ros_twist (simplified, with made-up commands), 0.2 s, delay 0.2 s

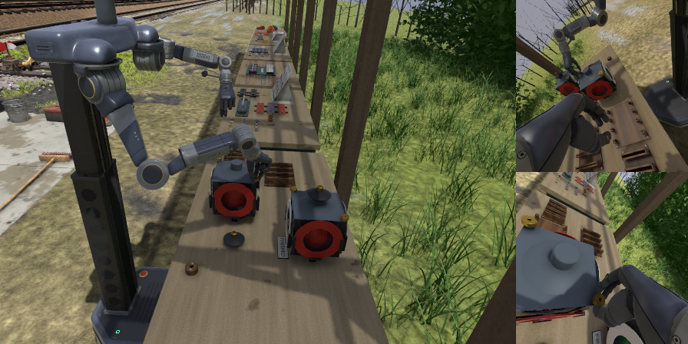R 539 -74 216, 0 0 -100, 49 87 0, 17, tips 14 29 124, 23 61 125, 6 61 125, -10 43 56, -22 42 51. L 363 382 305, 0 0 -100, -17 98 0, 15, tips 15 -32 124, 24 -62 126, 7 -62 125, -10 -40 66, -22 -39 60. Base. Camera 553 -1158 841, 0 87 -48, 100 3 5

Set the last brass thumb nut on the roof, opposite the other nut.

right_twist: {linear: {x: 0.000, y: 0.000, z: 0.000}, angular: {x: 0.01, y: 0.01, z: -1.90}}
right_gripper: {position: 0.002}
right_thumb: {thumb_x: 0.000, thumb_y: 0.000, thumb_z: 0.000}
right_index: {index_x: 0.000, index_y: 0.000, index_z: 0.000}
right_middle: {middle_x: 0.000, middle_y: 0.000, middle_z: 0.000}
right_ring: {ring_x: 0.000, ring_y: 0.000, ring_z: 0.000}
right_little: {little_x: 0.000, little_y: 0.000, little_z: 0.000}
left_twist: {linear: {x: 0.000, y: 0.000, z: 0.000}, angular: {x: 0.00, y: 0.00, z: 0.00}}
left_gripper: {position: 0.016}
left_thumb: {thumb_x: 0.000, thumb_y: 0.000, thumb_z: 0.000}
left_index: {index_x: 0.000, index_y: 0.000, index_z: 0.000}
left_middle: {middle_x: 0.000, middle_y: 0.000, middle_z: 0.000}
left_ring: {ring_x: 0.000, ring_y: 0.000, ring_z: 0.000}
left_little: {little_x: 0.000, little_y: 0.000, little_z: 0.000}
cmd_vel: {linear: {x: 0.000, y: 0.000}, angular: {z: 0.00}}
